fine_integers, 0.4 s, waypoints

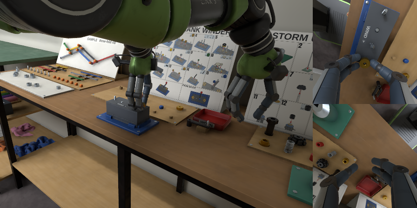R 450 -334 109, 1 0 -100, -68 73 0, 31, tips 0 -25 145, 12 23 146, -12 23 146. L 403 -55 74, -1 0 -100, 97 23 -1, 21, tips 0 20 145, 12 -18 146, -12 -19 146. Base. Camera -50 -405 302, 78 51 -37, 56 -82 5
44966,-33437,10902,-11539,29165,-23,3118,0,-2482,14530,1152,2346,14627,-1151,2344,14628,40329,-5540,7448,-19506,-24549,152,2127,0,1975,14491,1151,-1830,14624,-1151,-1894,14611,0,0,0

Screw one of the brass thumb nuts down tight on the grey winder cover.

44977,-33433,10906,-11540,29165,-17,3117,0,-2505,14527,1152,2336,14633,-1152,2336,14621,40348,-5492,7451,-5950,-30828,2,2091,0,1981,14394,1151,-1844,14619,-1152,-1908,14606,-13,5,2
